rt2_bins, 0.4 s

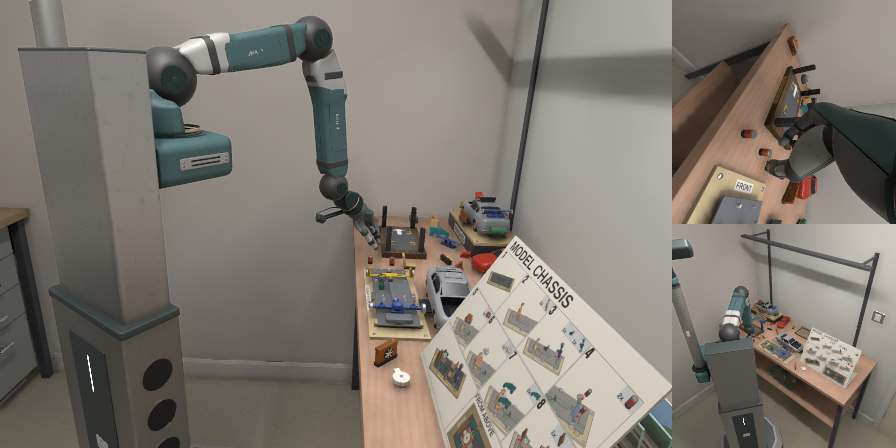R 582 -182 73, 16 -51 -85, 95 30 0, 15, tips 15 25 124, 15 68 125, 6 43 74. Base. Camera -483 -804 539, 77 55 -32, 59 -81 3

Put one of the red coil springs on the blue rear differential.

0 131 143 109 128 128 135 255 129 139 126 129 117 125 128 128 126 128 128 128
